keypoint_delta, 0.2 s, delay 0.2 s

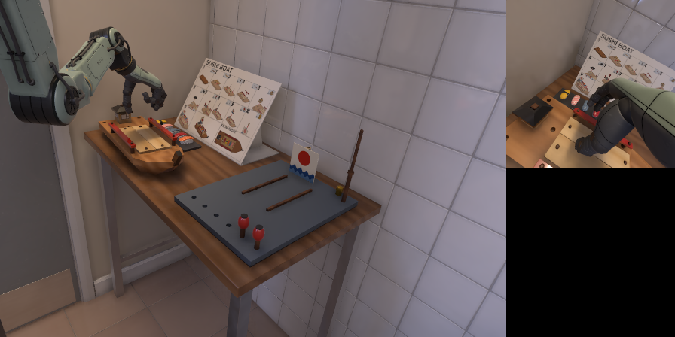R -336 390 1129, -12 98 16, 73 -2 68, 74, tips 20 9 149, 31 103 150, 8 101 150, -13 48 79. Base. Camera 1372, 5 46 89, 100 -10 0

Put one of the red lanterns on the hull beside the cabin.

R572496438530501509478502472t500516500i500483500m500485500r500500500 B500500500
